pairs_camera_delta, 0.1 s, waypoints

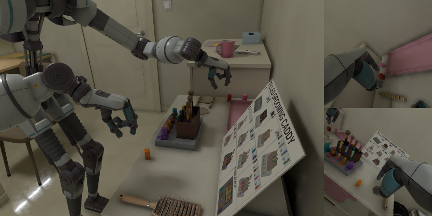R -120 76 724, 29 88 39, 95 -20 -25, 13, tips 22 34 154, 23 82 154, 9 54 93. L 302 -122 1134, 25 78 57, -96 30 1, 20, tips 21 -30 153, 23 -86 155, 9 -54 93. Base. Camera 528, -7 -90 -44

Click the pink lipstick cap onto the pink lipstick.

R: position x=+0 y=+0 z=+0 rotation rx=+0.1 ry=+0.5 rz=+0.3 grip=+1 thumb thumb_x=+0 thumb_y=-1 thumb_z=+0 index index_x=-1 index_y=+1 index_z=+0 middle middle_x=+0 middle_y=+0 middle_z=-1 | L: position x=+105 y=+6 z=+32 rotation rx=+4.4 ry=-4.4 rz=-3.4 grip=-1 thumb thumb_x=+0 thumb_y=+0 thumb_z=+0 index index_x=+0 index_y=+0 index_z=+0 middle middle_x=+0 middle_y=+0 middle_z=+0 | base forward=+0 left=-1 turn_left=+0.0
